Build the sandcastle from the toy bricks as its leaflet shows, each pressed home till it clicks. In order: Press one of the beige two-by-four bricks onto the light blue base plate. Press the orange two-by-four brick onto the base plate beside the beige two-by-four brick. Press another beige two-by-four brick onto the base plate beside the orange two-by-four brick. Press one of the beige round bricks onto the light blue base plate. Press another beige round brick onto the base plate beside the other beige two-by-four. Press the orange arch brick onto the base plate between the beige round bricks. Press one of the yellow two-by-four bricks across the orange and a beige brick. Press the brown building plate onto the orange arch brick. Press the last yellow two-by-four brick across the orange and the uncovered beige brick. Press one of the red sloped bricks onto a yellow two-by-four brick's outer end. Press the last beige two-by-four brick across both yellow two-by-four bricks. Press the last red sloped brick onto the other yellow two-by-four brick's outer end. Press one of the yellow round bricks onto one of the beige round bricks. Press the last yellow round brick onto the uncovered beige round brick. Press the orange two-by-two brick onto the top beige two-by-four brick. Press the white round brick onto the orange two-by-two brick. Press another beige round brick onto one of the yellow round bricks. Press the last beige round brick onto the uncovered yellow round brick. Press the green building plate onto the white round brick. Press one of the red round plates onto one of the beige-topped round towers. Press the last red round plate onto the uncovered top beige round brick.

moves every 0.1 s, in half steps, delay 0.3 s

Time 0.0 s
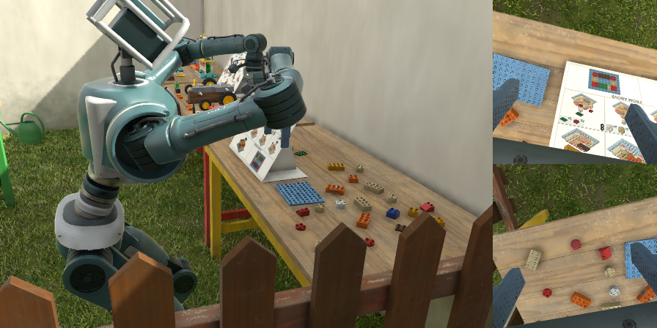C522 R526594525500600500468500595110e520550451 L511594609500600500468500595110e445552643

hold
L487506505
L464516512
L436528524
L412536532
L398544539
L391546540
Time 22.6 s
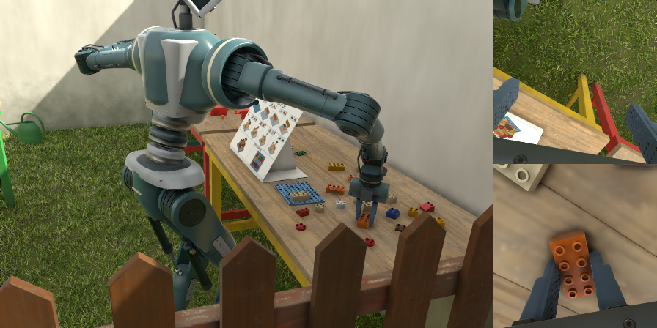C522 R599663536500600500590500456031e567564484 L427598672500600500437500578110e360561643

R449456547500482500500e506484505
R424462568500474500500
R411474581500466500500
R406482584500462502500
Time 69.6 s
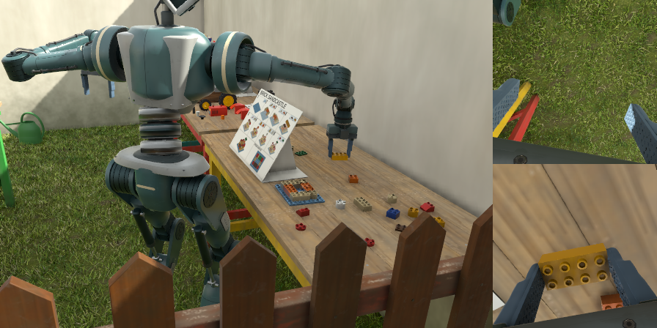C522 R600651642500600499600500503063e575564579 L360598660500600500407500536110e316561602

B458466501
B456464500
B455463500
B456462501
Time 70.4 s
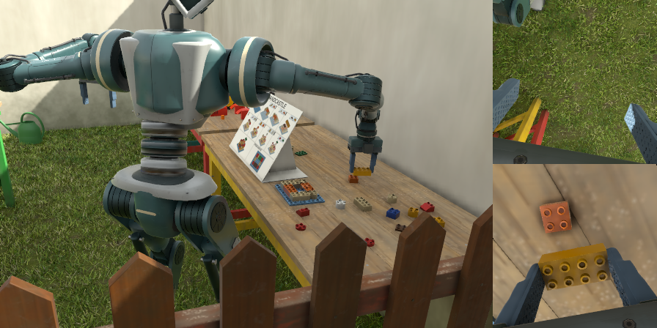C522 R613651603500600500600500503063e588564540 L373598620500600500407500536110e330561561

B473477500
B479483501
B486489501
B493495500
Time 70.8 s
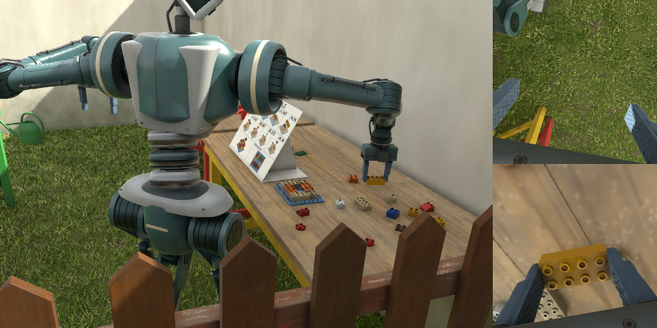C522 R619650584500600500600500503063e595564520 L380597600500600500407500536110e336561542

hold
hold
hold
hold
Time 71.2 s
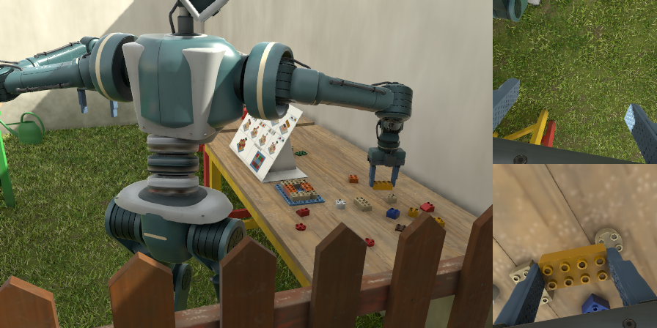C522 R622650576500600500600500503063e597564513 L382597592500600500407500536110e339561533

R480484503500490500500
R457470509500478500500
R429472513500462500500
R407484518500448500500
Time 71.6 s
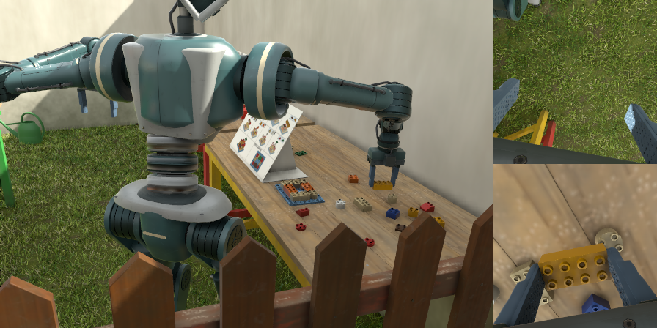C522 R622651576500600500600500503063e597564513 L382597593500600500407500536110e339561534

R399494517500438500500
R400498519500434502500
R405502517500430502500
R407504518500430500500
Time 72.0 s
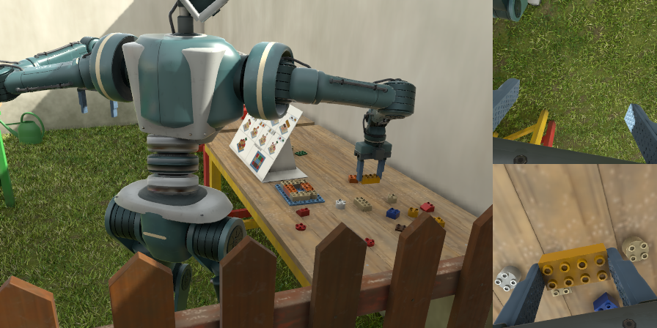C522 R608646579500600500596500529063e598561511 L382598593500600500407500536110e339561534

R407506518500430500500
R407506518500430500500e489504541
R407508516500428502500e487502545
R407508518500430502500
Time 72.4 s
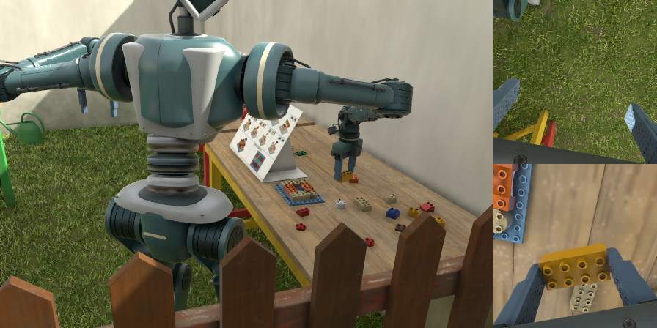C522 R588646583500600500570500572063e597562514 L382597593500600500407500536110e339561534

R403512517500432502500
R403514517502436500500
R407518518502444500500
R417520516500454500500
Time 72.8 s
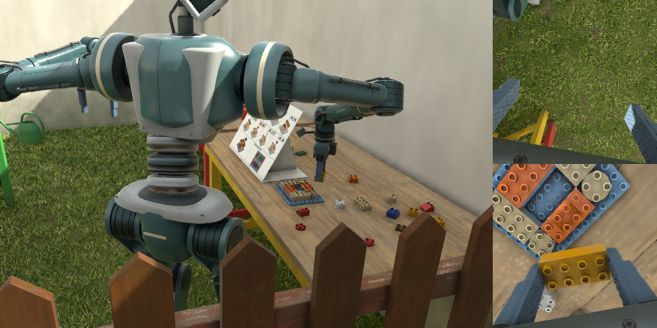C522 R571647586500600499531501595063e595563523 L382597593500600500407500536110e339561534

R439522512500468500500
R459524507500480500500
R480516503500490502500
R494506502
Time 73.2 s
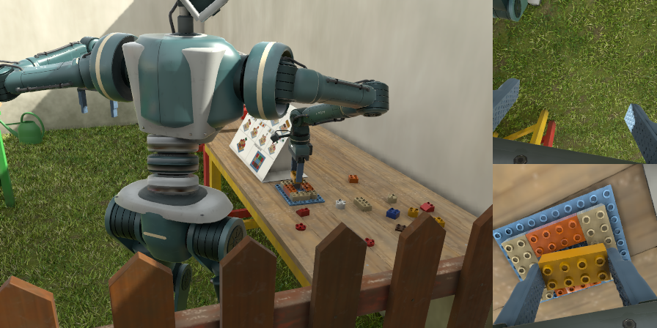C522 R549651591500600500484500599063e589567534 L382598593500600500407500536110e339561534

R502500502502500500500
R502500500
hold
R500500500
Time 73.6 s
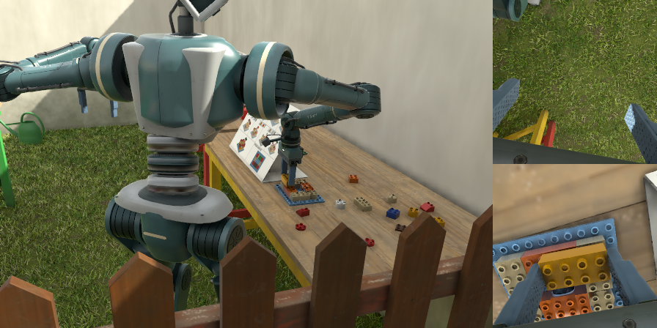C522 R544654592499600499474500597063e586569538 L382598593500600500407500536110e339561534

R500500502500498500500
R502502506
R502502506500498500500
R500504504
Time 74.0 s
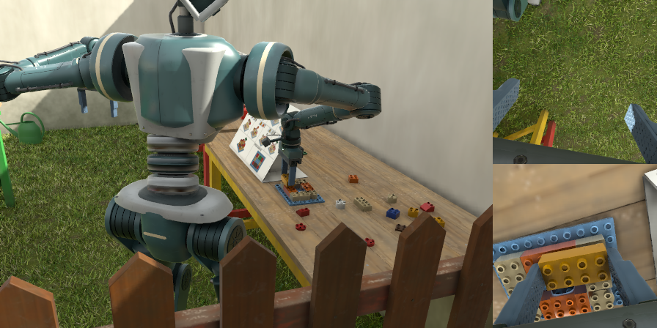C522 R544654592500600500474500597063e586569538 L382598593500600500407500536110e339561534

hold
hold
hold
hold
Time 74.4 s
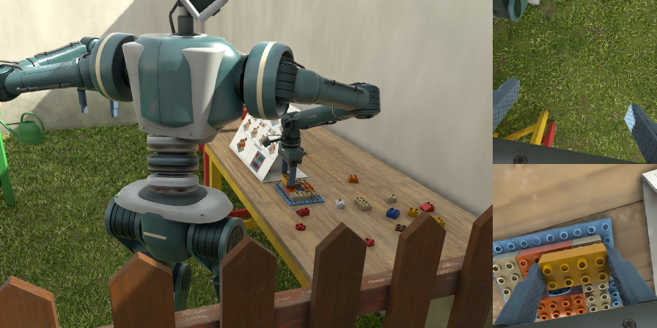C522 R544655593500600500473500596063e586569538 L382598593500600500407500536110e339561534

R500502500
R500506500
R500510500
R500512500
R498516498
R498522498
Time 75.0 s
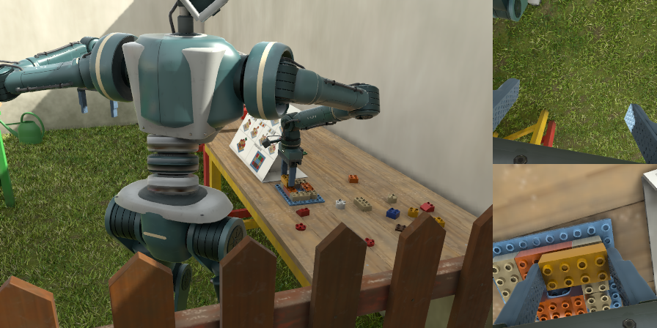C522 R544656593500600500473500596063e586570539 L382598593500600500407500536110e339561534

R498528496
hold
R498520496
R500510498
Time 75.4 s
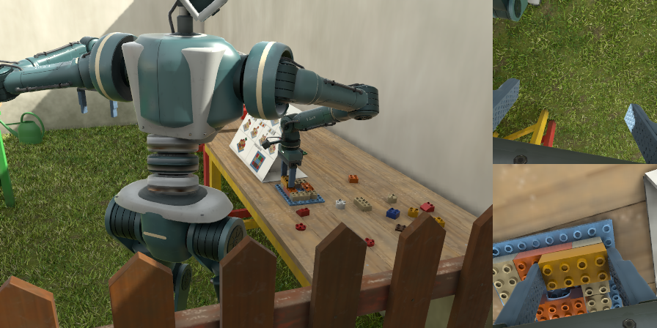C522 R544657593500600500473500596063e585570539 L382597592500600500407500536110e339561534

R500502498
R500500498
hold
hold
hold
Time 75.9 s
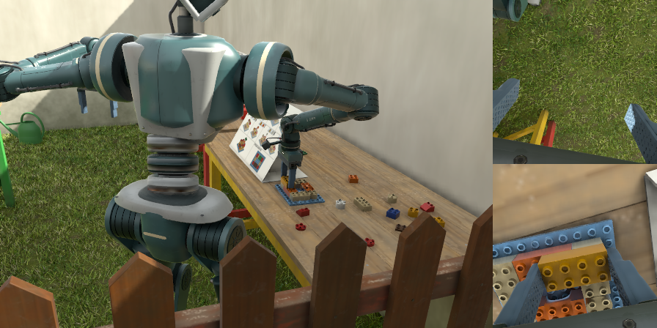C522 R544657593500600500473500596063e585571539 L382598592500600500407500536110e339561533

hold
R498500500
R498500502
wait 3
R498500500498500500512
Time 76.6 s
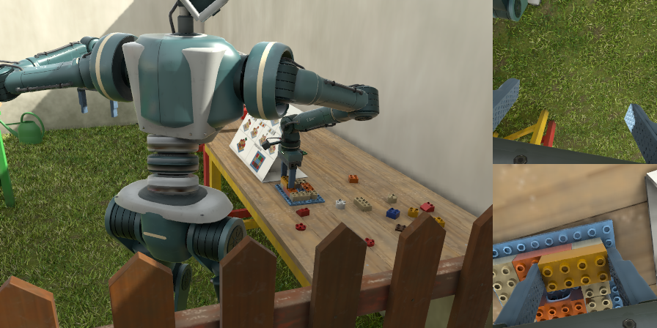C522 R544657593500600500473500596063e585571539 L382597593500600500407500536110e339561534

hold
R500500500
hold
R502486500
R502462498
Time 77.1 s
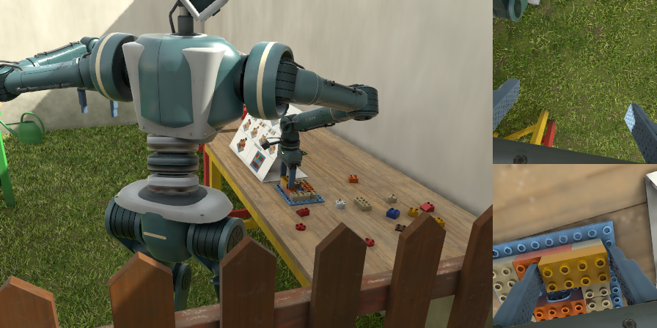C522 R543657593500600500473500596073e585571539 L382597593500600500407500536110e339561534

R515450487500502500481
R542456469500506500500e535464456
R570474447500512500500
R593488430500518500500
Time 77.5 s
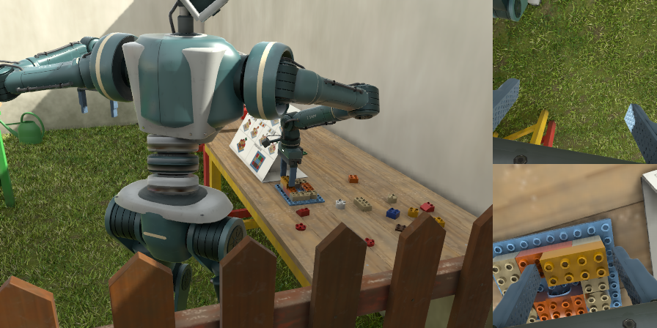C522 R544654593500600500473500596075e586569539 L382598593500600500407500536110e339561534

R606500421500524500500
R608506419500526500500
R606512419500528500500
R608514419498530500500
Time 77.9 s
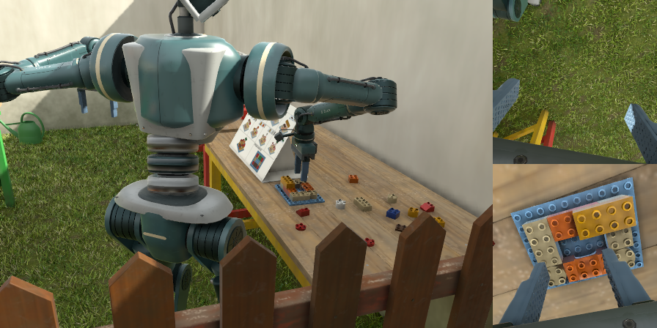C522 R557647583500600500481500598056e594563525 L382598593500600500407500536110e339561534

R608516419498530500500
R608516421500530500500
R606516421500530500500
R610516421500530498500
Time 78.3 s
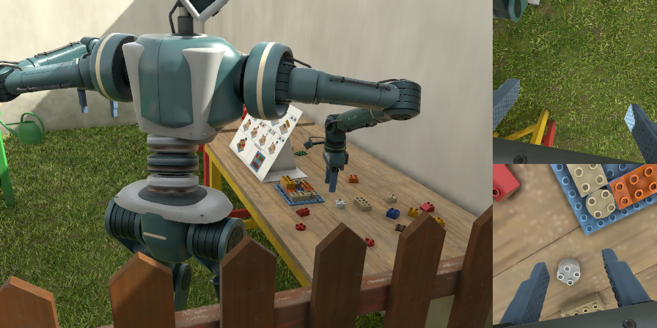C522 R579649565500600500501500600056e599560502 L382597593500600500407500536110e339561534

R608518421500528498500
R608522419498526500500
R604524423498522500500
R593528432500518498500
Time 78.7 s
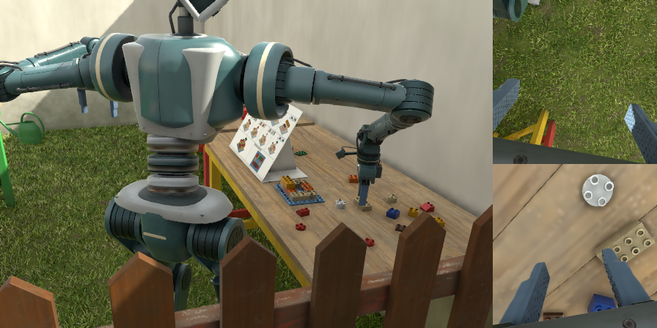C522 R602652548500600500522500597056e599556486 L382597593500600500407500536110e339561534

R568532449500512498500
R540538469
R519532487500502500500
R506516496500502500500
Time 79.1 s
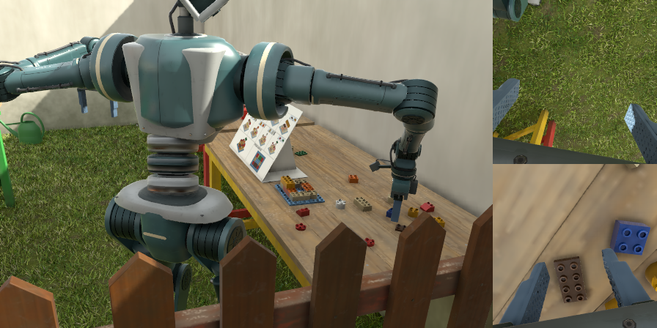C522 R623657532500600500538500592056e598555480 L382597593500600500407500536110e339561534

hold
hold
hold
R498506498500502500500
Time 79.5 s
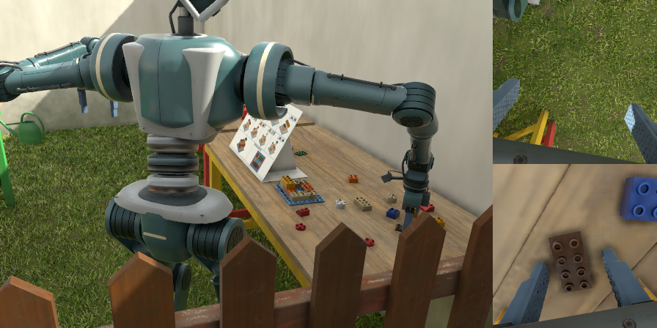C522 R628663528500600500541500591056e598557482 L382597593500600500407500536110e339561534

R496510494500502500460
R498508496500502500460
R500502500500502500460
R500500500500500500460
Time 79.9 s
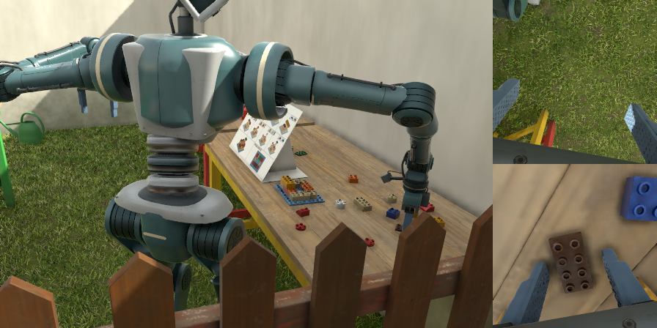C522 R628663528500600500542500591056e598557482 L382598593500600500407500536110e339561534

R500500500500500500466
hold
R498496502
R489480511500502500500
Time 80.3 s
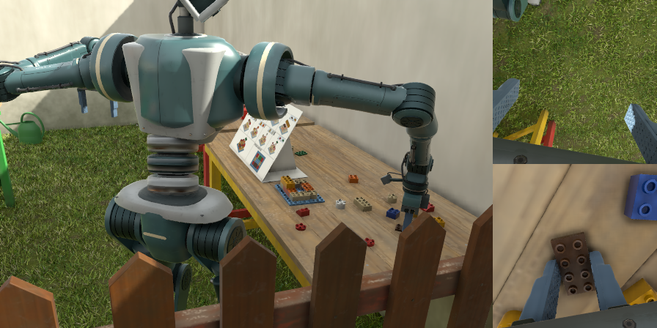C522 R628665527500600500542500591031e598558482 L382598593500600500407500536110e339561534

R476464522500508500500
R451462545500516500500
R427466565500522500500
R414474578500528502500e508498529
R412482580500532502500
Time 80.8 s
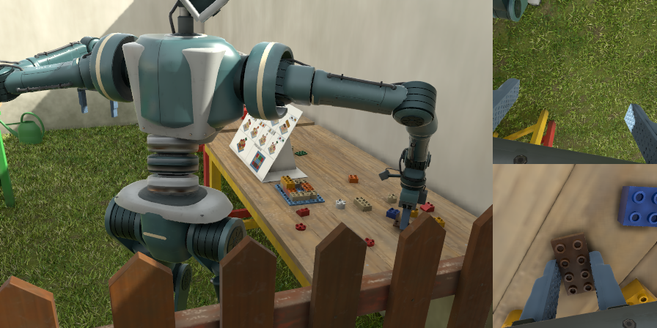C522 R626661529500600500545500589031e598556480 L382597593500600500407500536110e339561534

R412486582500536502500
R413492576498538502500
R412492578500538502500
R412492580500540500500
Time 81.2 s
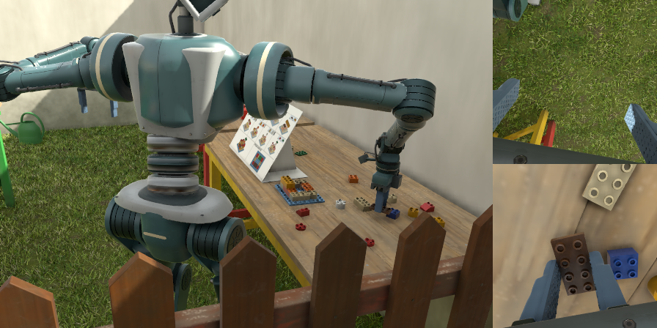C522 R610655545500600500561500579031e599556485 L382597593500600500407500536110e339561534

R412494578500540500500
R414496580500538500500e492516586
R414498578500534502500e486516591
R414500580500532502500
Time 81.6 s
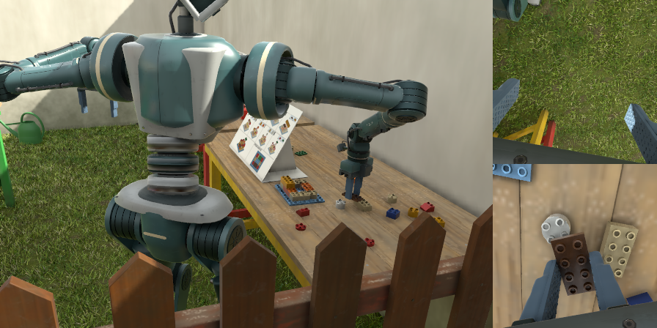C522 R591653561500600500580500559031e599559498 L382598593500600500407500536110e339561534

R421504573500528500500
R434508562500522500500
R451514545500514500500
R468518528500508500500
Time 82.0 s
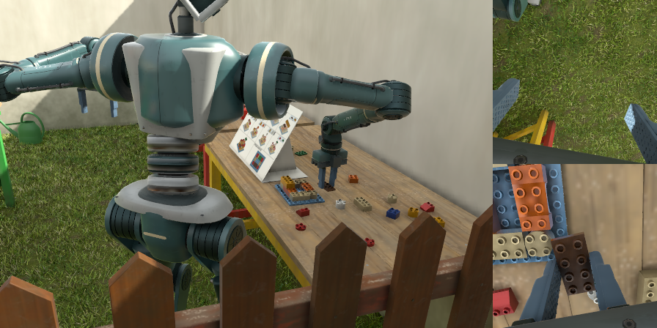C522 R573653579499600500593501537031e597563516 L382597593500600500407500536110e339561534

R485514513
R496506504502502500500
hold
hold
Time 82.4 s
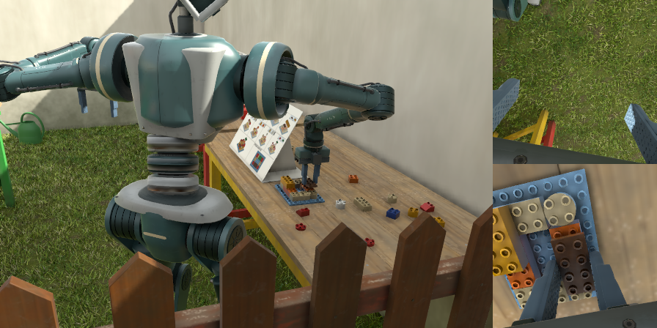C522 R562655589500600499597500526031e592568528 L382598593500600500407500536110e339561534

R500502502
R500504502
R500506500
R500508500
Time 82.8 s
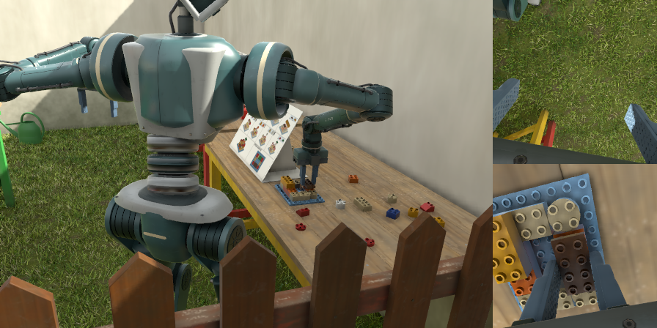C522 R562656589500600500597500525031e591568529 L382597593500600500407500536110e339561534

R498512500
R498516500
R498522498
R498526496
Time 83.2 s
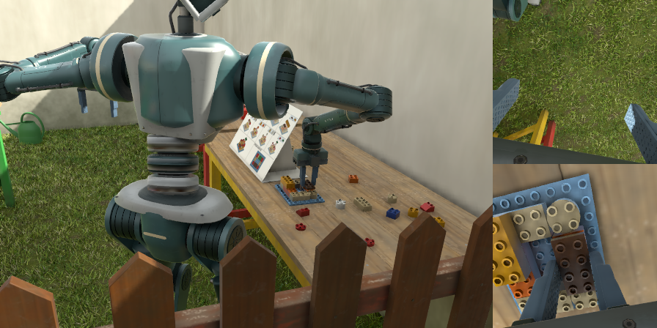C522 R562657589500600500597500525031e591569529 L382598593500600500407500536110e339561534

R498526496
R498520496
R498510498498502502500
R500502498
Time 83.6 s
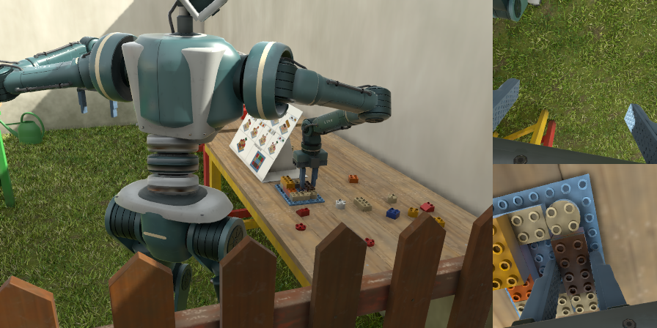C522 R562658589500600501597499525031e591569529 L382598592500600500407500536110e339561534

R500500500
hold
hold
R500500498498500500512
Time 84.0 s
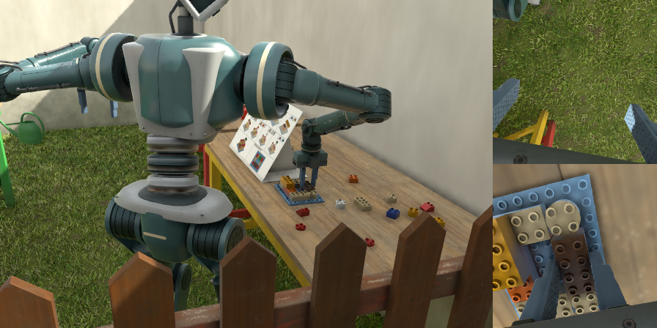C522 R561659589500600500597500525031e591569529 L382598593500600500407500536110e339561533

hold
hold
hold
R500496500
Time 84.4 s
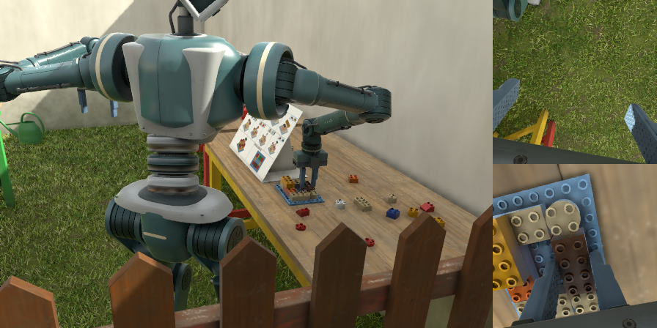C522 R561659589500600500597500525036e591569529 L382597593500600500407500536110e339561534

R504478498500498500500
R512458495500494500513
R540456479502486500500
R569466459500478500500e530464440
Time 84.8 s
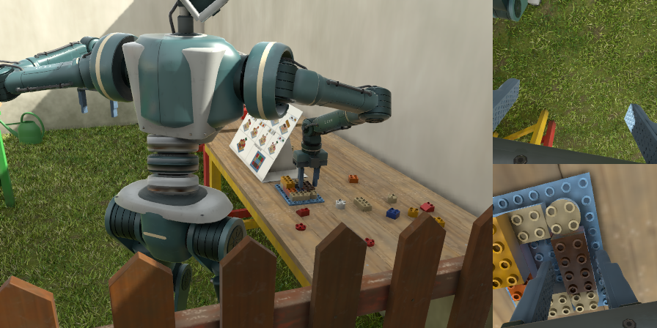C522 R561658589500600499597500525043e591569529 L382597593500600500407500536110e339561534

R592480446500468500500
R600490443500460500500
R602500439500456500500
R602502439500452498500
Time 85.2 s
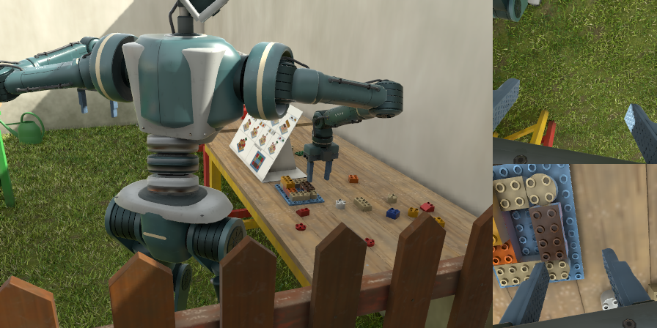C522 R572650583500600500593500536056e595564522 L382598592500600500407500536110e339561534

R602504441500450498500
R602506443500448498500
R600508443500448500500
R600506443500448500500
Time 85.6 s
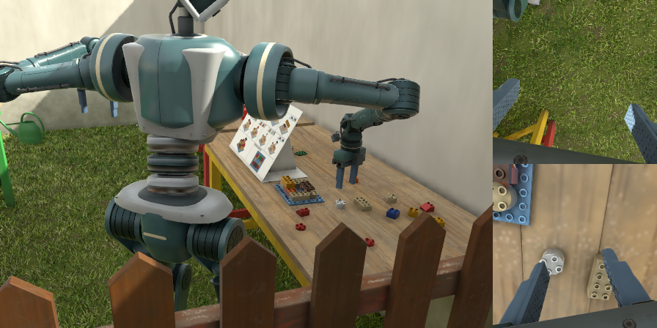C522 R590649572500600500579500561056e599560506 L382597593500600500407500536110e339561534

R600506443500448498500
R600508443500448498500
R602508441500450498500e501496490
R602510441500452498500
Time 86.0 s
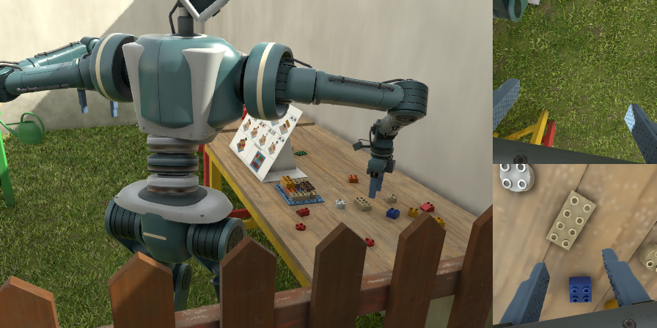C522 R614651558499600500548501588056e600558496 L382597593500600500407500536110e339561534

R604514443500456498500
R598520443498462498500
R581526453500470498500
R561532464500478498500
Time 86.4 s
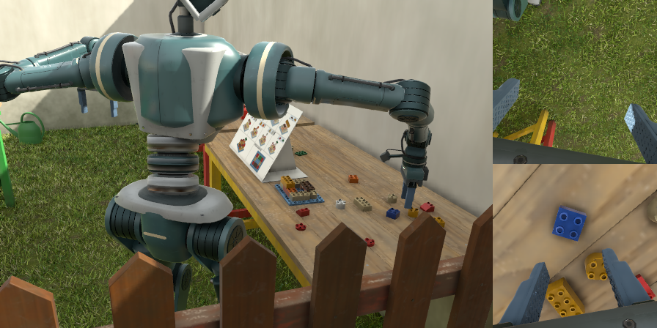C522 R633652547500600500519500598056e599558492 L382597593500600500407500536110e339561534

R531540480
R512542495
R502528500
R500510500
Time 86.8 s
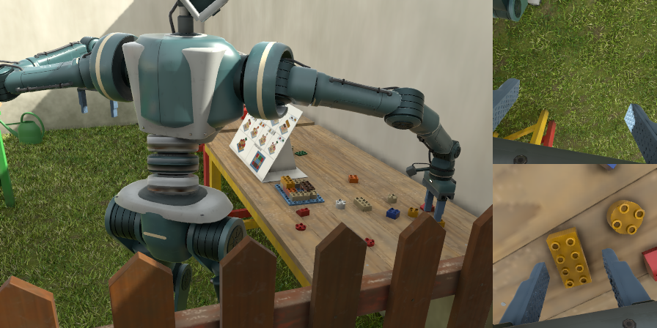C522 R651658536500600500496500600056e599563497 L382597593500600500407500536110e339561534

hold
hold
R496500498500494500500
R496500496500488500460
R496500496500490500460
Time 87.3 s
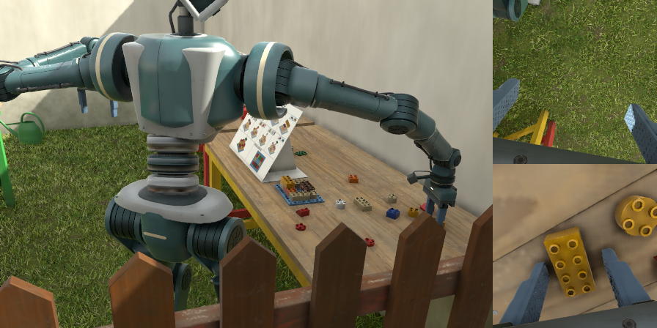C522 R651663536500600500495500600056e598568501 L382597593500600500407500536110e339561534

R498500498500498500460
R500500500500500500460
R500500500500500500466
hold
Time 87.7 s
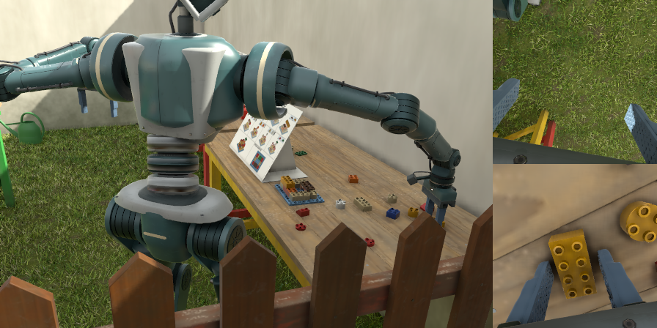C522 R651663535500600500490500600047e598567500 L382598593500600500407500536110e339561534

R498496500
R492476503500504500500
R479456509500510500500
R448452523500520502500
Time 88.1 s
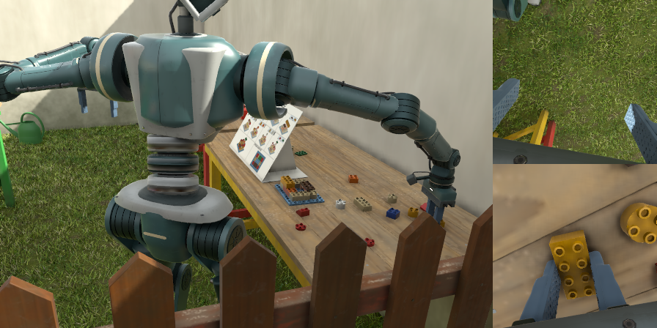C522 R650663535500600500490500599031e598567500 L382598593500600500407500536110e339561534

R415462534500526502500
R397474541500534502500
R391482543500540502500
R389488544500544502500
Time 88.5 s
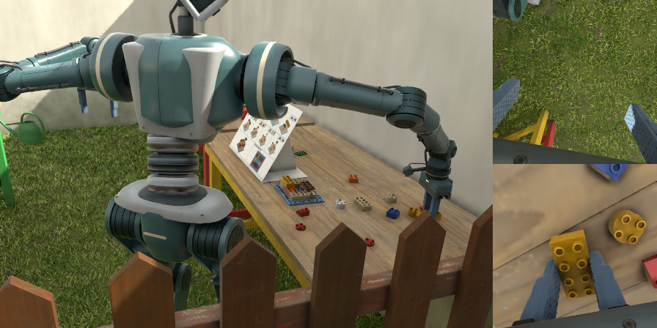C522 R645656537500600500497500600031e599561494 L382597593500600500407500536110e339561534

R389490544500546502500
R391490545500548502500e501496508
R393490545502548502500e503496518
R395490543500550502500
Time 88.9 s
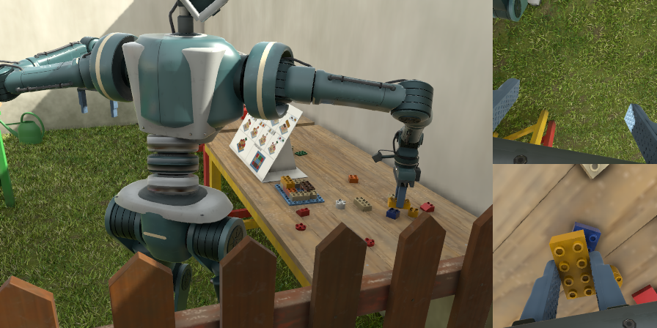C522 R626652545501600499520500598031e599557488 L382598593500600500407500536110e339561534

R395490541500550502500
R395490541500550502500
R395490541500550502500
R393490541498548502500
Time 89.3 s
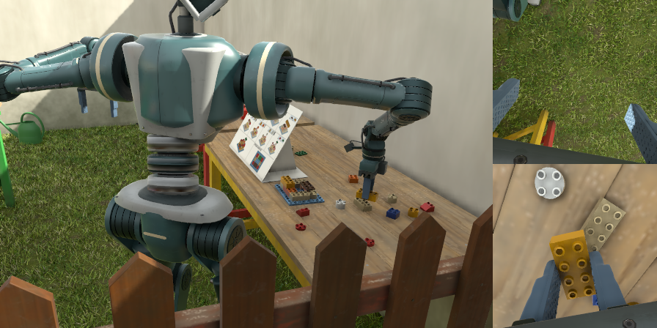C522 R601650556500600500555500583031e599557491 L382598593500600500407500536110e339561534

R393490541498546502500e495512566
R391490543500544502500e491512576
R395490543500540500500
R401496539500534500500
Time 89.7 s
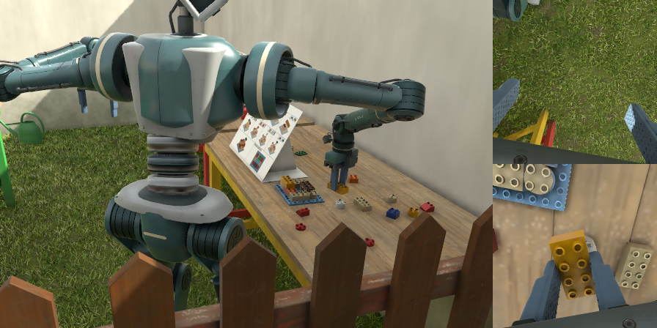C522 R579648565500600500581500559031e599559501 L382597593500600500407500536110e339561534

R415504534500526502500
R440518524500518502500
R463526515500512500500
R483518507500506500500
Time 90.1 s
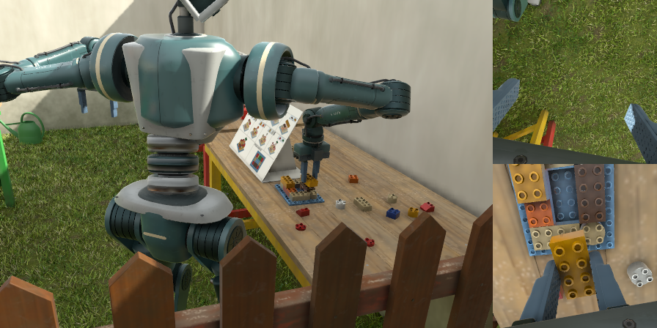C522 R557646574500600500594500534031e597563517 L382598593500600500407500536110e339561534

hold
hold
hold
R500500500
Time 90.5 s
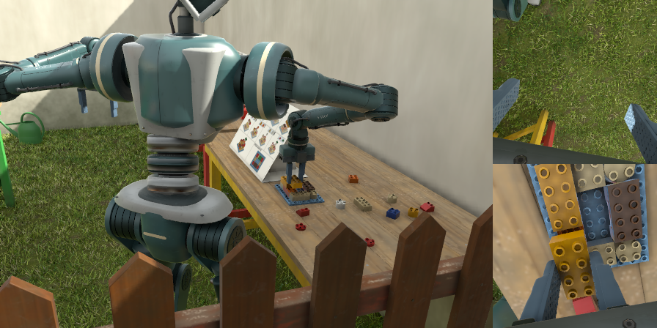C522 R548650578500600500597500525031e593567525 L382598593500600500407500536110e339561534

R500502500
R502506498500502500500
R502512498
R500516500
R498518502
R500516502
